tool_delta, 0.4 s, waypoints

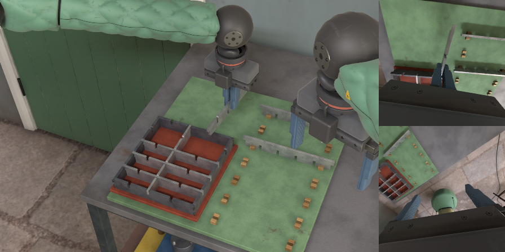R 176 639 560, 0 100 0, 70 0 -71, 110. L 50 870 948, 0 100 1, 84 1 -54, 5. Camera 1708, -4 70 71, 100 5 0

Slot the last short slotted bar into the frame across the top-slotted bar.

R500500500 L455479499499499568495
